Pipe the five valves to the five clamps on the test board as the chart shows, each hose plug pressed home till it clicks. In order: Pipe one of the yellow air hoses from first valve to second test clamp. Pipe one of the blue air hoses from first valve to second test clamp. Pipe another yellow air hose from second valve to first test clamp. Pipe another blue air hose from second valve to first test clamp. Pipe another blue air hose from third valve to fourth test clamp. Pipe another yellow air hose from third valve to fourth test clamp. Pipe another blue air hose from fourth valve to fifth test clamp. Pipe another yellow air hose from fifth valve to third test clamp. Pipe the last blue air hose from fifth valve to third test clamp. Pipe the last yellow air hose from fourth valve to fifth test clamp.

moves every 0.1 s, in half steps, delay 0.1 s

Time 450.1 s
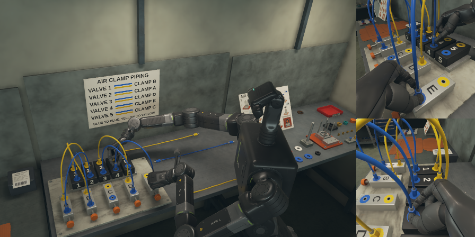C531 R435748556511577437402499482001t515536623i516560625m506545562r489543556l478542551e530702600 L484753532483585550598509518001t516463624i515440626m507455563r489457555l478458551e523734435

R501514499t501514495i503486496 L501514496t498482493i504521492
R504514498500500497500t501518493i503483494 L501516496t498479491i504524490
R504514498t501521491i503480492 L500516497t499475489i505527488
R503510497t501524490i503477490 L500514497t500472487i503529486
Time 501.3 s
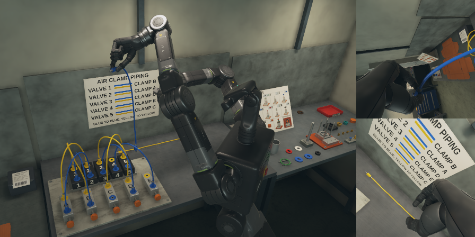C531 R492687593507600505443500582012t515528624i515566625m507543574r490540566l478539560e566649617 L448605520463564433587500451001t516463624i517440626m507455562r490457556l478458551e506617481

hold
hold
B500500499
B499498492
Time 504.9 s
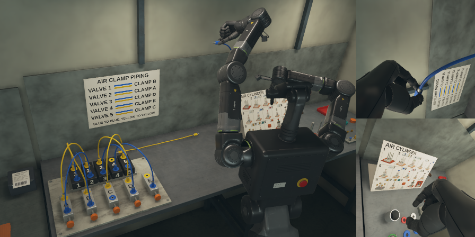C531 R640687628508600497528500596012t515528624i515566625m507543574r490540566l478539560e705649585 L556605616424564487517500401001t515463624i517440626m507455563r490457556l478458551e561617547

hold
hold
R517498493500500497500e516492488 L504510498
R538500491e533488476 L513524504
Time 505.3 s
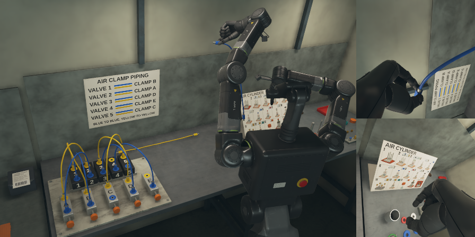C531 R640687628508600497528500596012t515528624i515566625m507543574r490540566l478539560e705649585 L556605616424564487517500401001t515463624i517440626m507455563r490457556l478458551e561617547

R564500488500500494500e553498467 L523538507500498500500
R581502484498500493500e563512465 L530550511
R580502486498500493500e560518465 L533560514501496499500t502485494
R570502488498498493500e552520469 L533568514
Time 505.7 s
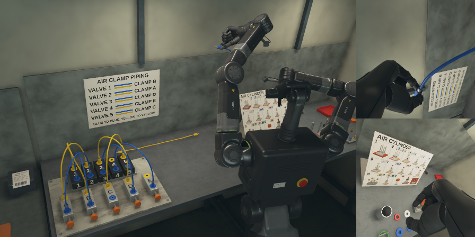C531 R652687625512599497528500596012t515528624i515566625m507543574r490540566l478539560e714649579 L561612618424564486518500402001t515463624i517440626m507455563r490457556l478458551e559619549

R553502489e540516474 L532576512
R542502489498500496500 L526582510t502484494i502517493e485514516
R536502489 L523588507t502481493i502521492e492506506
R536502489500502497500 L520588505t502477491i503524490e497502503
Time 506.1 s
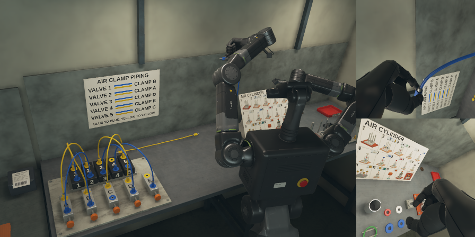C531 R665688623515599496528500596012t515528624i515566625m507543574r490540566l478539560e724652573 L568628622425564486519500402001t515463624i517440626m507455563r490457556l478458551e556622553

R531500493 L517572502t503474488i505526488e498506509
R522500493 L511550502t503471486i505529486e498510511
R510500495 L504526501t503473488i503528487
Lt502481493i502520492m500500499
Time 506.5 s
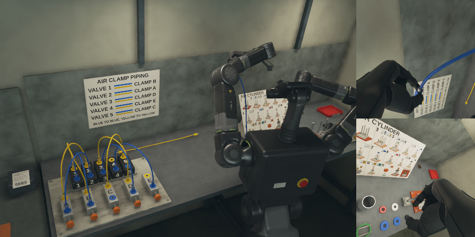C531 R672689622516599495528500596012t515528624i515566625m507543574r490540566l478539560e728655570 L572644623425564486519500402000t515462623i517440626m507455563r490457556l478458551e555624554

L496498496t502486495i501515494
Li502515495
hold
L496500496
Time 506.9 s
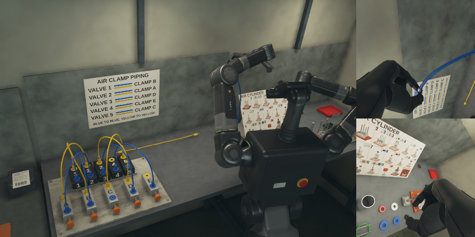C531 R672689622516599495528500596012t515528624i515566625m507543574r490540566l478539560e729655569 L572645623425564486519500402001t515463624i516440626m507455562r490457556l478458551e555624554

L481514494499500504500
L461534489496500510500
L438556485497500516500
L422570482497500519500t501484494i503518494m500500501
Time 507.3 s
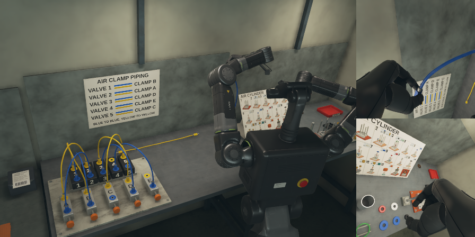C531 R672689622516599495528500596012t515528624i515566625m507543574r490540566l478539560e729655569 L569648622423561485519500402001t516463624i515440626m507455562r490457556l478458551e551624554

L420580482497498516500t502481493i504521492
L427584483496498513500t502477491i505524490e445520499
L435590485496500510500t502474489i505527488e460510494
L440592484499500507500t502476490i505524490e468506493
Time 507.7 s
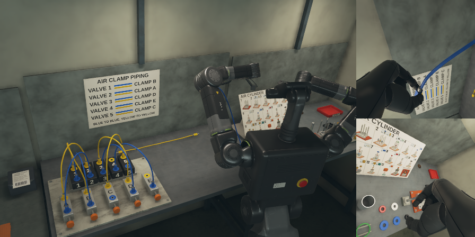C531 R672689622516599495528500596012t515528624i515566625m507543574r490540566l478539560e729655569 L552665619416552483519500402000t516463624i515441626m507455563r490457556l478458551e537628554

L442594483500500506500t501481492i504520492e465518501
L441596485500500503500t502478491i505523490e461532508
L443600486t501480492i504521491e461540513
L447598487t500486495i503515495m500500499e461546516
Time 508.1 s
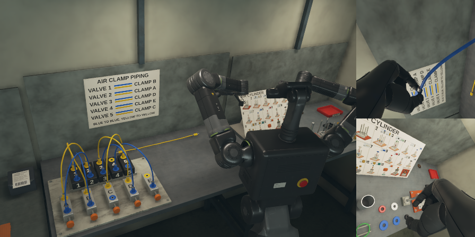C531 R672689622516599495528500596012t515528624i515566625m507543574r490540566l478539560e729655569 L540685617413547483519500402000t515463624i515440626m507455563r490457556l478458551e530632554

L450600487500500500500e460556518
L450602487e463560518
L450600487i502516494m499500500e467554513
L450596487e469550510
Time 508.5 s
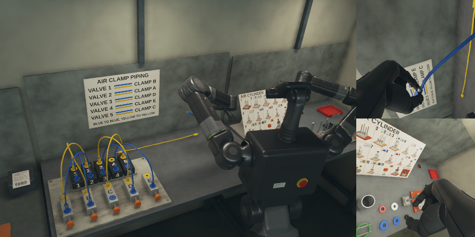C531 R672689622516599495528500596012t515528624i515566625m507543574r490540566l478539560e729656569 L530706615413547483519500402001t515463624i516440626m507455562r490457556l478458551e522643557

L448598486500500497500e471552509
L447598485501500496500e458566502
L445596486501500496500e440590492
L443598486501500496500e435604482
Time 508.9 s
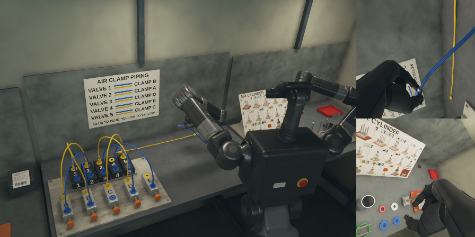C531 R672689622516599495528500596012t515528624i515566625m507543574r490540566l478539560e729655569 L519727613414548483519500402001t515463624i516440626m506455562r490457556l478458551e515654559

Re500506503 L441596485503500494500e439602472
L440594484503502494500t501482493i503519493e447594466
L435586485503502494500t502479491i504522491e446590452
L428586481501500493500t502475489i504525489e452580449
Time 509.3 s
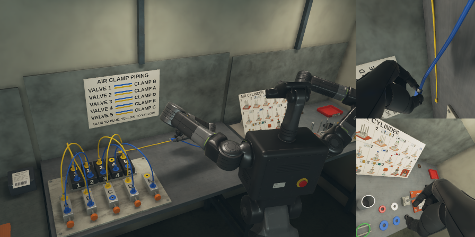C531 R672689622516599495528500596012t515528624i515566625m507543574r490540566l478539560e729656570 L507747611416551483519500402001t515463624i516440626m506455562r490457556l478458551e502675554

R500500497499500499500e497498500 L418578480502500491500t503473487i504528486e454566440
L415564481504500493500t504471486i501531484e460546440
L421548483503502494500t507470485i502532483e470524452
L432538483501502496500t509470485e475518456
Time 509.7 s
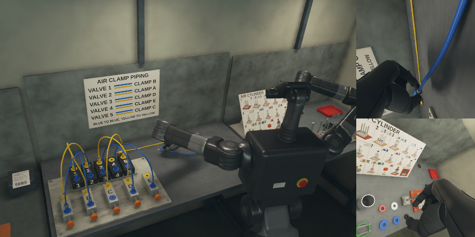C531 R672689622517598495528500596012t515528624i515566625m507543574r490540566l478539560e728655570 L491764607419556483520500402000t511462623i517441626m506455562r490457556l478458551e493689543

L450522487e483520466
L463512491t509473488i504528487
L480504495t508481492i502521491
Lt507486495i501515494
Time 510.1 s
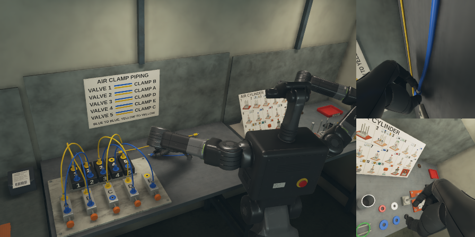C531 R672689622517598495528500596012t515528624i515566625m507543574r490540566l478539560e728655570 L479770605420557484519500402000t512462623i517441626m506455562r490457556l478458551e489692536

R501498499 Li503514495
hold
Lt501485495
hold
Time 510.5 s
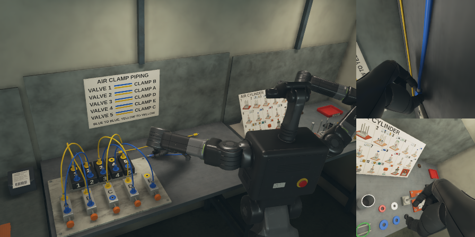C531 R672689622517598495528500596012t515528624i515566625m507543574r490540566l478539560e728655570 L479770605420557484519500402001t517464624i516441626m506455562r490457556l478458551e489693535

hold
L504498501
hold
hold
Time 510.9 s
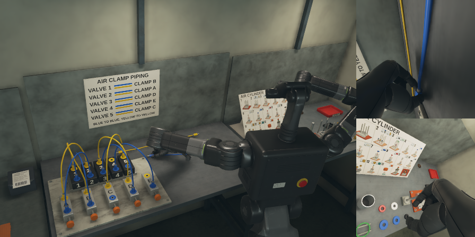C531 R672689622517598495528500596012t515528624i515566625m507543574r490540566l478539560e728655570 L479770605420557484519500402001t516464624i516441626m506455562r490457556l478458551e489693536

hold
Lt501492498i501507498
Lt501500500i500501500
Lt500501500i500499500
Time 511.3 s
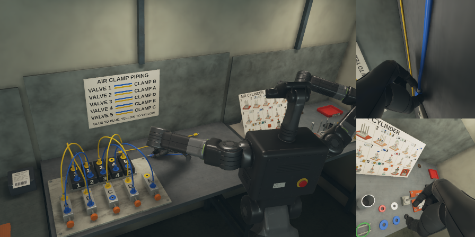C531 R672689622517598495528500596012t515528624i515566625m507543574r490540566l478539560e728655570 L479770605420557484519500402002t516464624i516440626m506455562r490457556l478458551e489693536

Lt500501500i500498500
Lt500502500i500498500
Lt500502500i500497500
Lt499506500i499495500m500501504r500501504l500501503
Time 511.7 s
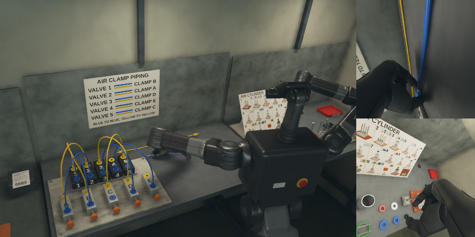C531 R672689622517598495528500596012t515528624i515566625m507543574r490540566l478539560e728655570 L479770605420557484519500402005t516467625i516438626m506455562r490457556l478458551e489693536

Lr500501503
Lm500501507r500502507l501502506
Lm500500504r500501504l500501503
Lt500501500m500502505l500500503
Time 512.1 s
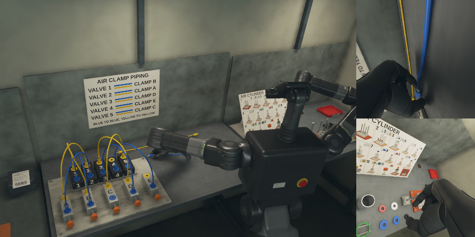C531 R672689622517598495528500596012t515528624i515566625m507543574r490540566l478539560e728655570 L479770605420557484519500402012t515472625i516433626m506456568r490459561l478460555e489693536

Li500501499m500501504r500500502l500500502
hold
Lm500500502r500500502
L501490499i499500500m500499502r500500502l501500501
L501474499
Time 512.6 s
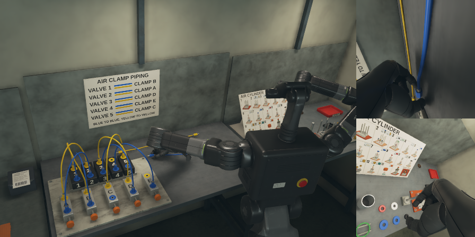C531 R672689622517598495528500596012t515528624i515566625m507543574r490540566l478539560e728655570 L479770605420557484519500402012t515472625i516433625m506458572r490459564l478460558e489693536

L501454499
L500436497r500501501l500501501
L499432499
L499442499m500500501
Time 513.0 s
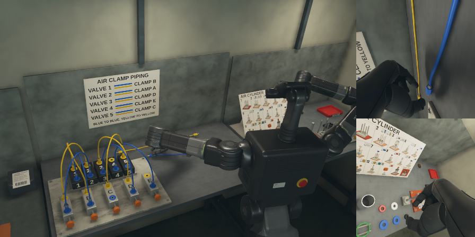C531 R672689622517598495528500596012t515528624i515566625m507543574r490540566l478539560e728655570 L479762605420557485519500402013t515472625i515433625m506457574r490459565l479460559e487689533

L501462499
hold
hold
hold
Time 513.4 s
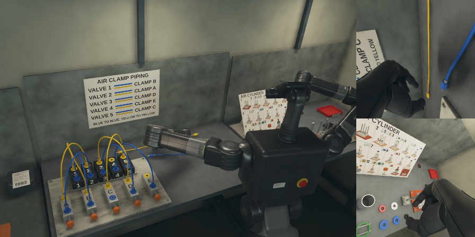C531 R672689622517598495528500596012t515528624i515566625m507543574r490540566l478539560e728655570 L479754605420558484519500402013t515472625i515433625m506457574r490460566l478461560e486686530

L500476500e499484499
L501448499
L501416499
L500396497
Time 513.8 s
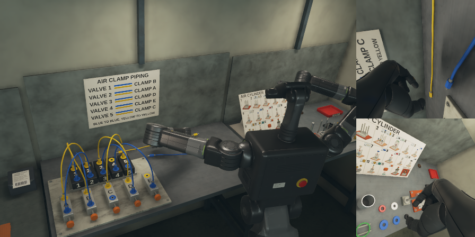C531 R672689622517598495528500596012t515528624i515566625m507543574r490540566l478539560e728655570 L479749605420557485519500402013t515472625i515433625m506457574r490460566l478461560e485683530

L500386497e491460474
L500384497e496460478
L500384500e499458483
L501386501
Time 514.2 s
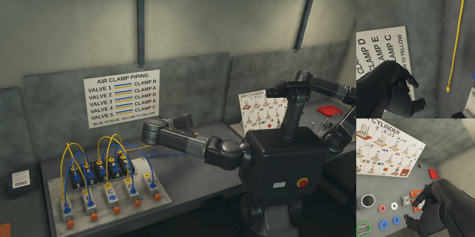C531 R672689622517598495528500596012t515528624i515566625m507543574r490540566l478539560e729655570 L479727605420558485519500402013t515472625i515433625m506457574r490460566l478461560e483676524

L509384508
R497496503501500499500 L515392516500502500500
R481500518498496487500 L527410532500504500500
R465500533493494478500 L537426546500506500500
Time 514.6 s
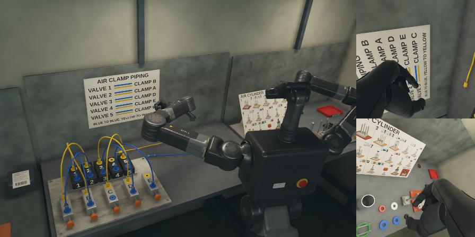C531 R672689622517598495528500596012t515528624i515566625m507543574r490540566l478539560e728655570 L481704607420558485518500402013t515472625i515433625m506457574r490460566l478461560e484668523

R464500535493494478500e443468537 L535442548499506501500
R475500525496496483500e460472521 L528456538
R489498509e479484508 L515474519501502501500
R499496499501498499500e493494502
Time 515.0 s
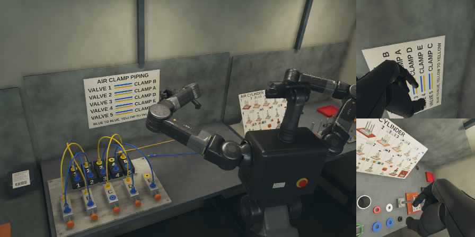C531 R666689629531595491525501597012t515528624i515566625m507543574r490540566l478539560e718650577 L487692616419557487515499401013t515472625i515433625m506457574r490460566l478461560e489663531

hold
R501498496
hold
hold
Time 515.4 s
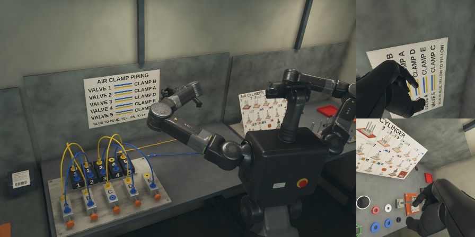C531 R666689628532594492524500597012t515528624i515566625m507543574r490540566l478539560e717649577 L488690616419557488514500401013t515472625i515433625m506457574r490460566l478461560e489662532

hold
R503498500 L501498499
hold
R503498500
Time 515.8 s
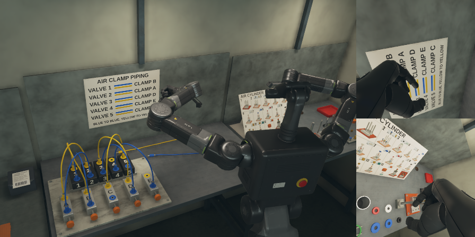C531 R665689629532594492524500597012t515528624i515566625m507543574r490540566l478539560e717649577 L488690617419557488514500401013t515472625i515433625m506457574r490460566l478461560e489662532

hold
hold
hold
B497502505
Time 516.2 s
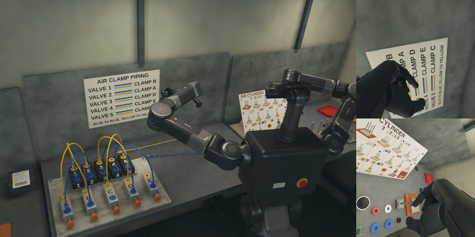C531 R666689629532594492524500597012t515528624i515566625m507543574r490540566l478539560e717649577 L488690617419557488514500401013t515472625i515433625m506457574r490460566l478461560e489662532

B487509518
B473517535
B462523549
B455526558
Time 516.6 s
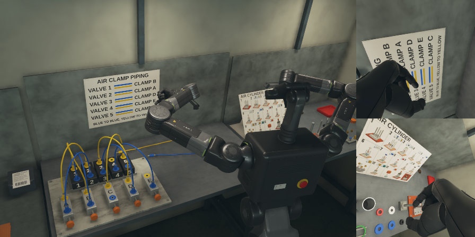C531 R658691627532595493519501598012t515528624i515566625m507543574r490540566l478539560e711649576 L481691606419557484520499402013t515472625i515433625m506457574r490460566l478461560e485662518

B456525557
B462522549
B475515533
R510510519 B489507515
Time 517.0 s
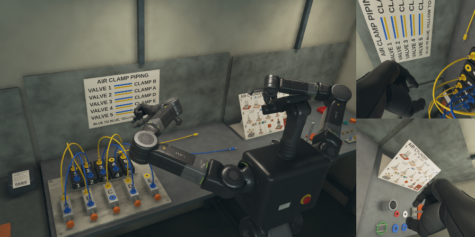C531 R629688607533594500502499600012t515528624i515566625m507543574r490540566l478539560e691649570 L458690557424558472536501407013t515472625i515433625m506457574r490460566l478461560e478662476

hold
hold
hold
hold
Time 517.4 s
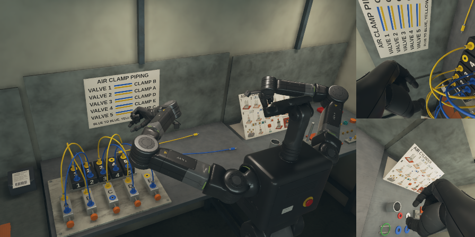C531 R627690609533594500500500600012t515528624i515566625m507543574r490540566l478539560e689649570 L457691554424557469538500407013t515472625i515433625m506457574r490460566l478461560e478662471

hold
hold
hold
hold
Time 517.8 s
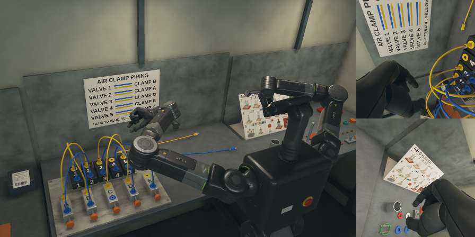C531 R626689607533594500499500600012t515528624i515566625m507543574r490540566l478539560e689649569 L456690551424557469538501408013t515472625i515433625m506457574r490460566l478461560e478662470

hold
hold
R492510503500498494500 L509508514500502500500
R481522510501496487500 L517522532500504500500
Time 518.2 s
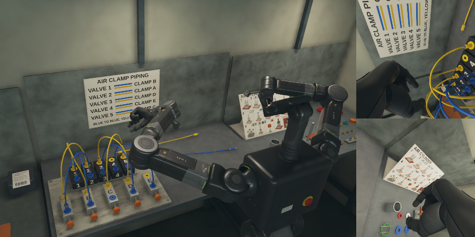C531 R626690608533594500500500600012t515528624i515566625m507543574r490540566l478539560e688649569 L456690553424557469538500407013t515472625i515433625m506457574r490460566l478461560e478662470

R466540520502494480500 L526540558500506500500
R456554528504494474500 L532552575500508500500
R454560531504492471500 L537556584499510501500
R454560531503492470500 L537556584500510503500
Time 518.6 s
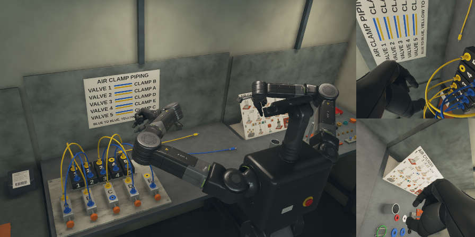C531 R620697612545589502496499600012t515528624i515566625m507543574r490540566l478539560e678650574 L461698563423557472534500406013t515472625i515433625m506457574r490460566l478461560e480664480

R455558527503492470500e412514518 L539554583501510501500e531518573
R455558527504492471500e410518513 L540556579501510501500e535520572
R455562527504492471500e411530512 L537558576500510500500
R455572527503492473500e411540509 L534564573500510500500
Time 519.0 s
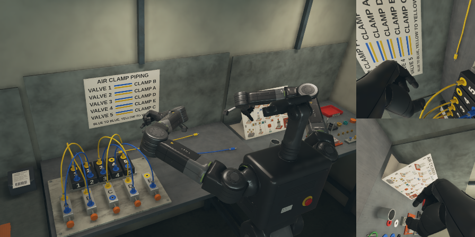C531 R611709619563577507490500600012t515528624i515566625m507543574r490540566l478539560e659653578 L469710581421556477528500404013t515472625i515433625m506457574r490460566l478461560e487668496

R459582525504492477500 L531574568501510501500
R464588522503492481500 L527584557501508501500
R473594516502494486500 L524592545
R478598513502496489500e439566499 L521596540500504500500
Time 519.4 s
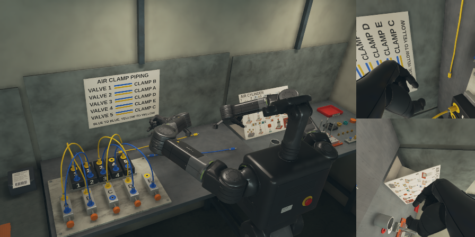C531 R602726625575565511485500599012t515528624i515566625m507543574r490540566l478539560e642663580 L475726596419556481522500402013t515472625i515433625m506457574r490460566l478461560e495677509

R479598511504496490500e450576496 L519596536500504500500
R479596511502496491500e457590494 L517592534501504501500
R485582508503498494500 L514578526501504501500
R489558506503498494500 L512556519
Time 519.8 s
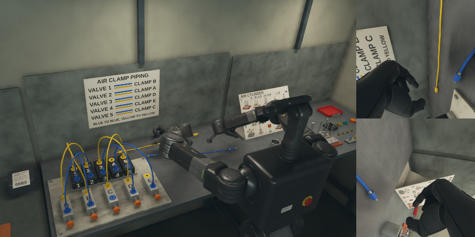C531 R598747628580558514483501599012t515528624i515566625m507543574r490540566l478539560e631679580 L479747604419556483520499402013t515472625i515433625m506457574r490460566l478461560e504690517

R496528502 L506528508
R499508499
hold
hold
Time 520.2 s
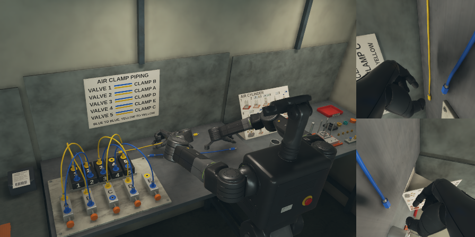C531 R596755629582555515482500598012t515528624i515566625m507543574r490540566l478539560e627686578 L480754607418556484519500402013t515472625i515433625m506457574r490460566l478461560e509695520

L501498499
hold
hold
R503496497 L503496497
hold
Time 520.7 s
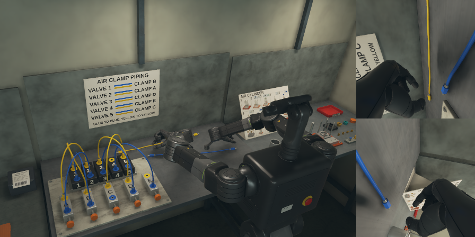C531 R596755629582556515482500598012t515528624i515566625m507543574r490540566l478539560e627687578 L480755607418556484519500402013t515472625i515433625m506457574r490460566l478461560e509695520

hold
hold
R501522499501494501500 L498520493
R503546497501490501500e510542501 L495544490503500500500
R503558497503490500500e511558499 L495556490503498500500e516532503
